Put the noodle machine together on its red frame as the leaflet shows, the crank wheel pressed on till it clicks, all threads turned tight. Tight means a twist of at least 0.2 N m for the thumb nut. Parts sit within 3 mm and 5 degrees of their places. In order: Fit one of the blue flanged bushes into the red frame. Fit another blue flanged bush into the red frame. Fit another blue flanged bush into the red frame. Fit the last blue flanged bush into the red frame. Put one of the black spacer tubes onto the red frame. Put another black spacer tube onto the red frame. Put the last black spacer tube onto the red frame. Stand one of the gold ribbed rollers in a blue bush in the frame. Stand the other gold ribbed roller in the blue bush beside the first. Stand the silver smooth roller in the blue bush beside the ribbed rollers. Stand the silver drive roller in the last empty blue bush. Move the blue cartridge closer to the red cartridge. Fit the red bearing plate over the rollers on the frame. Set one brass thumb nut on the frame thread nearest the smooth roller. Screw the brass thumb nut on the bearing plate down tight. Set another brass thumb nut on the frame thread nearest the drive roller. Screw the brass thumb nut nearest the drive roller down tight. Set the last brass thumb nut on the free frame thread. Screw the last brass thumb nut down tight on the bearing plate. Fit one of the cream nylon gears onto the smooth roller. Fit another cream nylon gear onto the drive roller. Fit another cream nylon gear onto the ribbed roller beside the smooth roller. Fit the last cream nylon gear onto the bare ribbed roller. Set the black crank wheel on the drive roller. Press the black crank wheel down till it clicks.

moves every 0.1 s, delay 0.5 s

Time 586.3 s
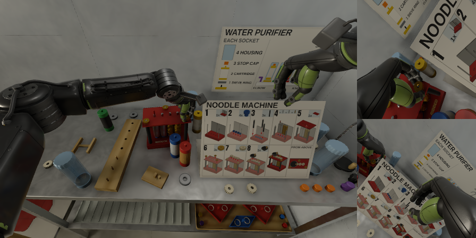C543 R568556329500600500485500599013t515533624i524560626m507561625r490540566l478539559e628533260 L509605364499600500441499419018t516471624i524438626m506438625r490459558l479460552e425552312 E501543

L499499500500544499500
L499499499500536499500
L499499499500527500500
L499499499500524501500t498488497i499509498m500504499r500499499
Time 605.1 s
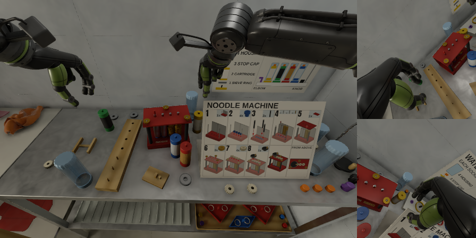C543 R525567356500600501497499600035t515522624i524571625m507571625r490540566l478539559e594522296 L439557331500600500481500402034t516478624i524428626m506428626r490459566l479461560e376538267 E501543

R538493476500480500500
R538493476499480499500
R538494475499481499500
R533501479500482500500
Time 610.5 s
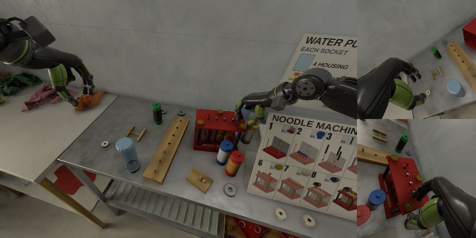C543 R564598353500600500438500579035t515522624i524571625m507571625r490540566l478539559e625549274 L439557332500600500481500402034t516478624i524428626m506428626r490459566l479461560e376538267 E501543

R500507499i500501500m500500501e500499500
R500503499
R500501499
hold
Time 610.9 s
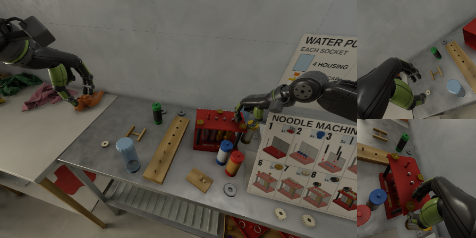C543 R563601353500600500438500579032t515524624i524570625m506571625r490540566l479539559e624550274 L439557332500600500481500402034t516478624i524428626m506428626r490459566l479461560e376538267 E501543

Rm500501500
hold
Rt500499500i500501500m500502500
Rm500503500
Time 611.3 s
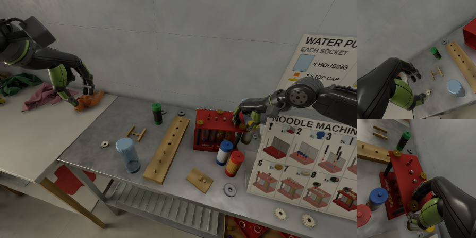C543 R563604353500600500438500579032t515523624i524570625m506570625r490540566l479539559e624551275 L439557332500600500481500402034t516478624i524428626m506428626r490459566l479461560e376538267 E501543

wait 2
R500499499i500502501
R500488499m501501501
R500475499
R500466499i500499500m500499500
R500463498
R500464498
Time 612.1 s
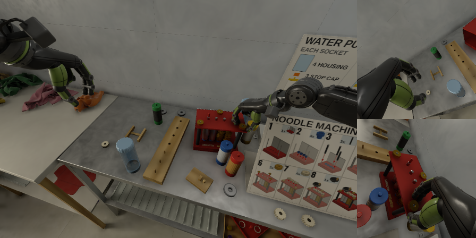C543 R563604353500600500438500579034t515522624i524570625m506572625r490540566l479539559e624551275 L439557332500600500481500402034t516478624i524428626m506428626r490459566l479461560e376538267 E501543

R500464499
R501463498500497500500e497485501
R501462494500494500500
R504466481500491500500
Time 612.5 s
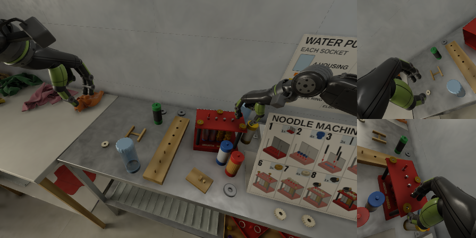C543 R563594353500600500438500579035t515522624i524572626m507572625r490540566l479539559e624548274 L439557332500600500481500402034t516478624i524428626m506428626r490459566l479461560e376538267 E501543

R507470467500488500500
R510477458500486500500
R510482456500486500500
R508491462499488500500
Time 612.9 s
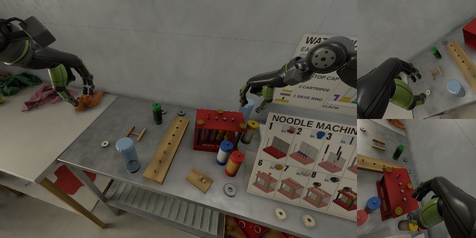C543 R563578352500600500436500577034t515522624i524571626m506572625r490540566l479539559e624543275 L439557332500600500481500402034t516478624i524428626m506428626r490459566l479461560e376538267 E501543

R505498472499490500500
R503502485
R501501495
hold
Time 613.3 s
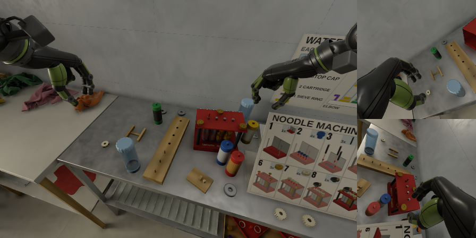C543 R566567339500600501423499564034t515522624i524571626m506572625r490540566l479539559e627541268 L439557332500600500481500402034t516478624i524428626m506428626r490459566l479461560e376538267 E501543

hold
B500499500
B498491500
B494478500
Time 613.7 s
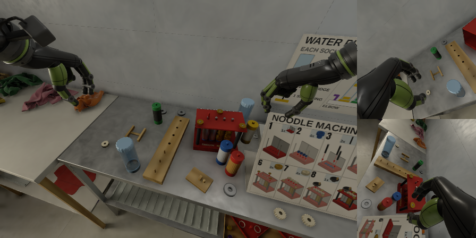C543 R568566329500600500417500555034t515522624i524571626m506572625r490540566l479539559e630544261 L439557332500600500481500402034t516478624i524428626m506428626r490459566l479461560e376538267 E501543

B490465501
R508500496 B489461501
B491467500
B495481500
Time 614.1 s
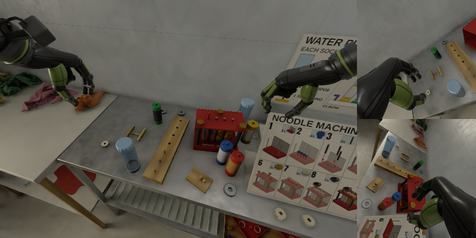C543 R568566329500600500417500555034t515522624i524571626m506572625r490540566l479539560e630544261 L439557332500600500481500402034t516478624i524428626m506428626r490459566l479461560e376538267 E501543

R490498503500499499500
hold
hold
hold
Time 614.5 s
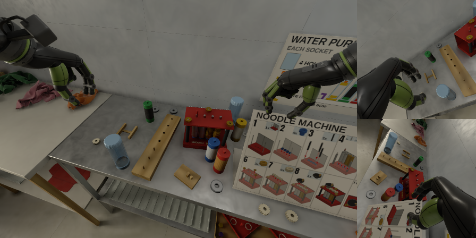C543 R569566328499600500417499555034t515522624i524571626m506572625r490540566l479539559e628544261 L440556331500600500481500402034t516478624i524428626m506428626r490459566l479461560e374537268 E501543

hold
hold
hold
hold
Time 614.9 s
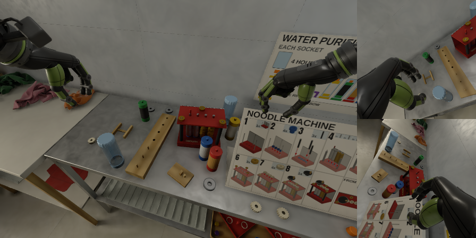C543 R567566329500600500416500555034t515522624i524571626m506572625r490540566l479539559e630543262 L437557332501600500481500402034t516478624i524428626m506428626r490459566l479461560e376538266 E501543

hold
R497496500500499500500
R494484505500494500500
R489475513500489500500
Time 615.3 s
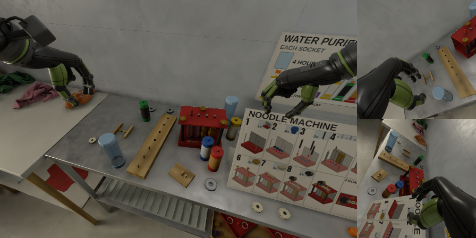C543 R568566329499600500416499555034t515522624i524571626m506572625r490540566l479539559e630544261 L439557332500600500481500402034t516478624i524428626m506428626r490459566l479461560e375538268 E501543

R479487526500484500500
R471507536500482500500
R468522539500482500500
R470528536501482500500e469505542
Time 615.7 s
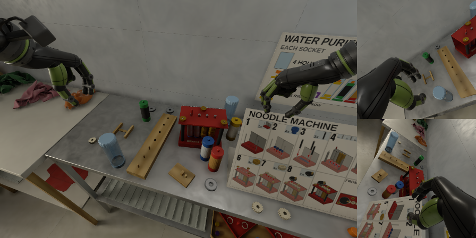C543 R568565329499600500416500553034t515522624i524571626m506572625r490540566l479539560e630543261 L439557332500600500481500402034t516478624i524428626m506428626r490459566l479461560e376538267 E501543

R474536531501482500500e470509536
R479542525501482500500
R485548518501482500500
R490550512501482500500
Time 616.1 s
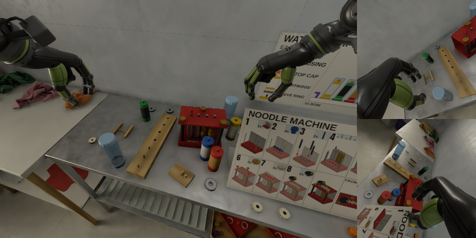C543 R558563342500600499405500532034t515522624i524571626m506572625r490540566l479539559e622540276 L439557332500600500481500402034t516478624i524428626m506428626r490459566l479461560e376538267 E501543

R495547506501486500500
R499536502501491500500e491516507
R501519499501495500500e497507503
R500506498e498502502
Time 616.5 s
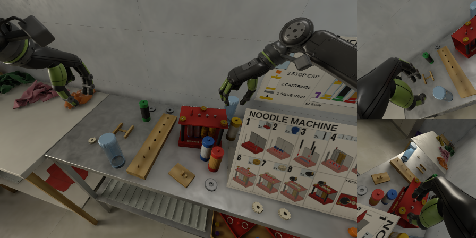C543 R548579355500600499400500505034t515522624i524571626m506572625r490540566l479539559e609544292 L439557331500600500481500402034t516478624i524428626m506428626r490459566l479461560e376538267 E501543

R500499498
hold
hold
L501499499
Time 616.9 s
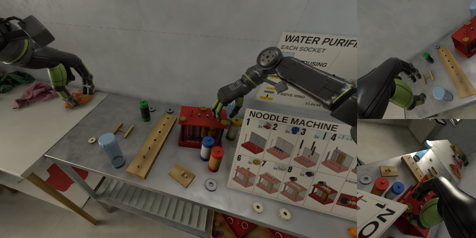C543 R546598358500600500401500487034t515522624i524571626m506572625r490540566l479539560e603554298 L439557331500600500481500402034t516478624i524428626m506428626r490459566l479461560e376538267 E501543

R501499499
R502499499
hold
hold
hold
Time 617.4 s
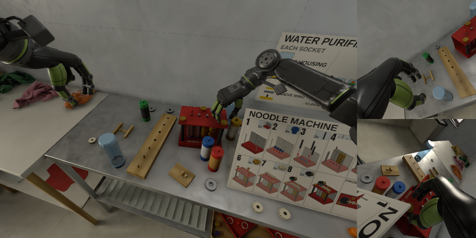C543 R546598358500600500401500486034t515522624i524571626m506572625r490540566l479539560e602554298 L439557331500600500481500402034t516478624i524428626m506428626r490459566l479461560e376538267 E501543

R498505499t500502500i500498499m500499500r500500499
R497510499t501506499i500495499m500496499r500500498l500500499
R498511499t500501500i500498500m500499500r500500499l499500500
R500509499i500501500r500500501
R500507499r500500501l500500501
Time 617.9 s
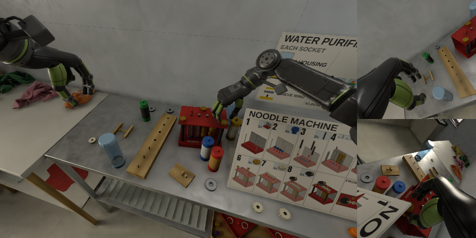C543 R546598358500600500401500486034t515522624i524571626m506572625r490540566l479539559e603554298 L439557331500600500481500402034t516478624i524428626m506428626r490459566l479461560e376538267 E501543

R500504499i500502500
hold
R501500499
hold
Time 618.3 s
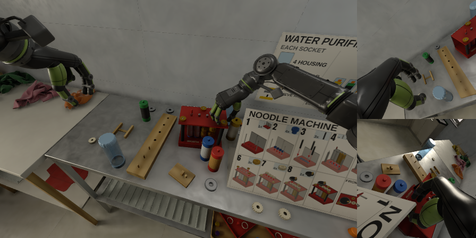C543 R545602358500600500401500486029t515525624i524568625m506570625r490540565l478539559e602556298 L439557331500600500481500402034t516478624i524428626m506428626r490459566l479461560e376538267 E501543

hold
R501500498500497500500t500502500i500499500m500499500 L504482501501501500500t499489500i500511500m500511500
R501500497500494500500t500507499i500497500m500497499r500500498l501500498 L509467504502503500500t500496499i500503499m500502499l500500499
R501501498500488500500t501511498i499495499m500495499r500500497l501500497 L522472512502504499500t500497500i500505500m500504500
R501500498500483500500t501512498i499495499m500495499r500500497 L536489520502504499500t500497500i500505500m500505500
R500500499499488500500t501511497i499495499m500495499r500500497l501500497 L542509525502504499500t500498500i500505500m500505500
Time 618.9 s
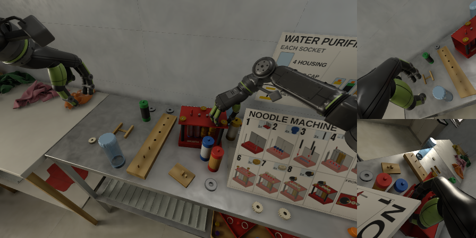C543 R545604358500600500401500486031t515524624i524570625m506570625r490540566l478539560e602557299 L439557331500600500481500402034t516478624i524428626m506428626r490459566l479461560e376538267 E501543

R499500499500495500500t500497501i501503501m500503501r500500502l500500502 L541522525503504499500t500496500i500504499m500504499e520498527
Rt499495501r500500502l500500502 L539527524503503499500t500499500e519501525
Rt499494501i501504501 L539528523503504499500t500495499i499503499m500503499r500500499
Rt499496501i501504501r500500502l500500501 L539529523503504499500t500498500i500500501m500501500r500501500l500500501
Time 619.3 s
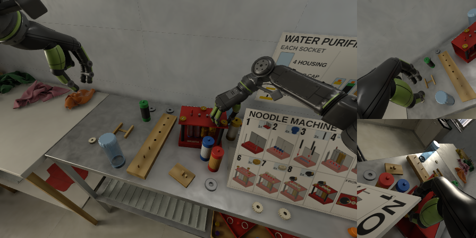C543 R546604358500600500403500477026t515527624i524567625m506567624r490540564l479539558e600557300 L443548334501600502477502403024t515472624i524434625m506433625r490459566l479461559e380533272 E501543

Rt499497501l500500501 L540529524503504499500t500497499i499501500m500501500l500499500
L540528525503504499500t500500501i500499501m500499501
Ri500503501 L540528525503504499500t500497500i500502500m500501500r500500499
L540529524503503498500t500502500i500499500m500499500r500499500e531511524
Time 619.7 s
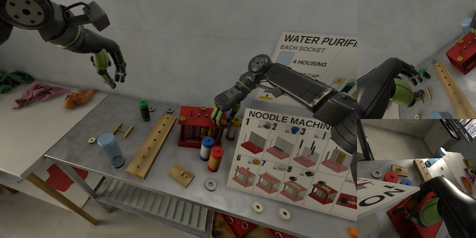C543 R545604357500600500406500466025t516527624i524566625m506567625r490540564l479539558e597557301 L461555345502600505472505404015t515469624i524440625m506439625r490459566l479461559e388531284 E501543

Rt499499500 L539529524503503498500t500501500l500501501e532512522
Rt500501499 L538528524504504499500m500499500e532514520
Rt500502499 L538528524503504499500
Ri500502500 L538529524503504499500
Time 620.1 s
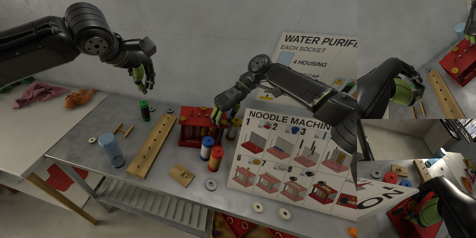C543 R545604357500600500406500466029t515524625i524568625m506568625r490540566l479539559e597557302 L478567356503600508466509406011t515466624i523441625m507440625r490460566l479461559e400535296 E501543

L535531522503504499500
L523531514503503499500
L510530507503502499500
Ri500501500 L501518502
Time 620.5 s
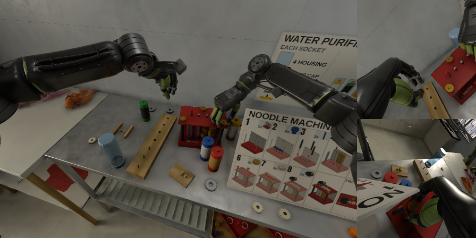C543 R545604357500600500406500466030t514523625i524569626m506568625r490540566l479539559e597557301 L495580367506599511461513409012t515467624i523440625m507439625r490460566l478461560e413540306 E501543

hold
Ri500500501
Rt500501500i500501500 L499499499
Rt501506499i500498499m500497499r500501499l500500499 L499501499
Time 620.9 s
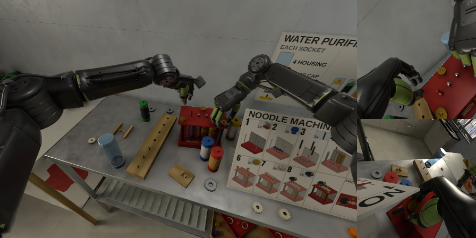C543 R545604357500600500406500466029t515525624i524570625m506568625r490540566l479539559e597557301 L509594376507599514456516412012t515467624i523440625m507439625r490459566l478461560e426549311 E501543

Rt501500500i500499500m500500501r500501500l500500501 L496508497e497501499
Rt500499500m500501500 L493515495
Rl500500501 L495515496
Rm500501500 L498512498
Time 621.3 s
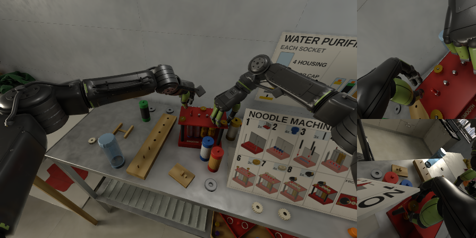C543 R545604357500600500406500466029t515525624i524569625m506568625r490540566l479539559e597557301 L510599377508598516455518412013t515467624i523440625m507439625r490459566l478461560e427552312 E501543

Ri500501500 L500508499
L499510499
Ri500502500 L499513500t500501501
L499515501
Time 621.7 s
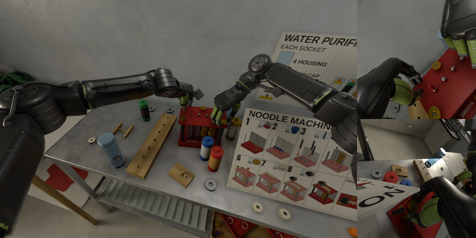C543 R545603357500600500406500466027t515526624i524568625m506567625r490541566l479539560e597557301 L508602376508598516455518412013t515467624i523440625m507439625r490459566l478461560e425552311 E501543

Ri501502501 L500516501
hold
Lt500503501
Lt501504502
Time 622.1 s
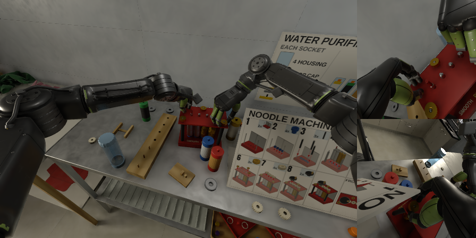C543 R545603357500600500406500466028t515525624i523567625m506568625r490541566l478539560e597557302 L508604376508598516455518412011t515466624i523440625m507439625r490459566l478461560e425554312 E501543

Rt501500500i500495500m500496500
R500501502 Lt501504502
R501501503499501500500i500494499m500495500e499497500 L499516501t501505502
Ri500494499m500495500
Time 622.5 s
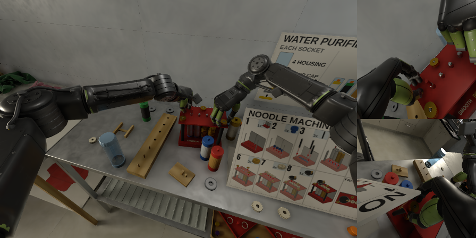C543 R545603358500600500406500466029t515525624i524568626m506568625r490541566l478539560e597558303 L509604377509598516455518412010t514465624i523440625m507439625r490459566l478461560e426555313 E501543

R501501503500502499500i500496500m500495500 Lt502506501
R500500502501503499500t500505499i499498499m500499499l501500499 Lt502506501
R501500502501505500500t501518496i498493498m500495497r500500498l501500498
R502501502500510500500t503530490i497487495m499489494r500500497l501500497
R501500502500514500500t503533486i497483493m499487493 Lt502507502
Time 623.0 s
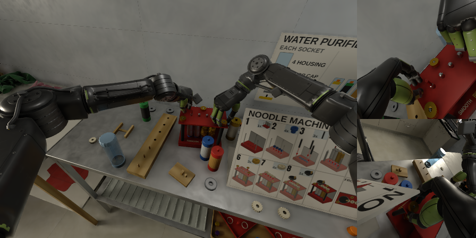C543 R546604358500600500406500467024t515524624i524563625m506563625r490541566l478539560e596558303 L509605377509598516455518412010t514465624i523440625m507439625r490459566l478461560e426555313 E501543

R500500502500516500500t504530488i497481493m499486494r500500497l501500497
R500500502500516500500t506532487i497480492m499485493r500500497
R500500502500517500500l500500498 Lt502507503
R500500502500517500500t508532486r500500497l500500498e514495489
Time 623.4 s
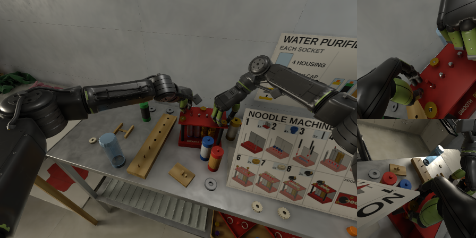C543 R546604359500600500404500472018t515528624i524562625m506560624r490541565l479539559e598557303 L509605377509598516455518412011t515465624i523440625m507439625r490459566l478461560e426555313 E501543

R501500502500517500500t510532486l500500498 Lt502508503
R501500502500517500500i495484493r500500497l500501498
R500500502500517500500t512530487i495483493l500501498
R500500502501515500500t513529488m501487494r499501498
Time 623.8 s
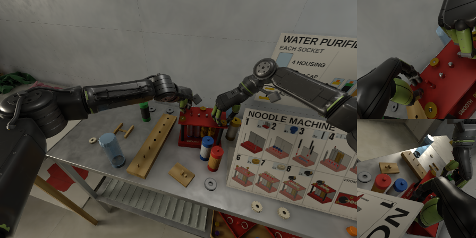C543 R546604359500600500400500495015t511530623i525560625m505559624r490540561l480539555e603558299 L508605377509598516455518412011t515466624i523440625m507439625r490459566l478461560e425555313 E501543

R500500501501510500500 Lt502509501
R500500501500504500500t515527489i496484494m501489495l500501499
Rt516526490i496485494r500501499
R500500501t516525491m500489495l500501499
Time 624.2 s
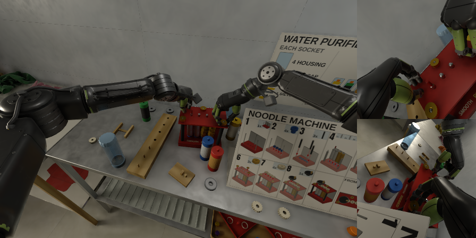C543 R546604359500600500402500520013t509531623i525560625m504558624r491540558l479540553e608556295 L508604377509598516455518412011t515466625i523440625m507439625r490459566l478461560e425555313 E501543

Rt513519494i497489496m499492496
Rt504507499i499496499m499497499
Rt499499500i500501500m500501500r500499501l500499501
Rt500497500i500503500m500503500
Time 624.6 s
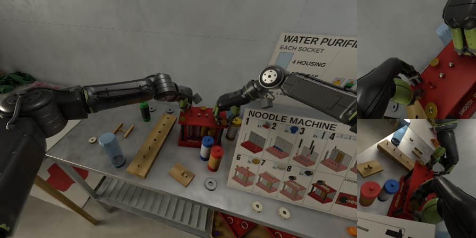C543 R546604359500600500405500531013t508531623i525560625m506558624r490541557l478541551e611555293 L508604377509598516455518412012t515466624i523440625m507439625r490459566l478461560e425555313 E501543

Rt500496500i500505500m500505500 Lt502509503
Rt504494500i500508500m500509500r500500503l500500502
Rt506496501i499508500m500508501r500499504l501499505
Rt505499501i498507500
Rt503501501i498505500m500501501r500500505l500500503
Rt502501500l500500502
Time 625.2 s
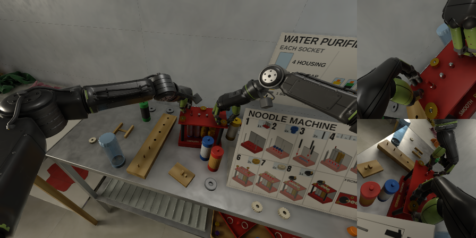C543 R546604359500600500405500531018t507529623i526562625m506560624r490541557l478541552e611555293 L508604377509598516455518412012t515466624i523440625m507439625r490459566l478461560e426555313 E501543

Ri499500500r500501503 Lt502510502
Ri500497500r500500502l500500502
hold
Ri501497500
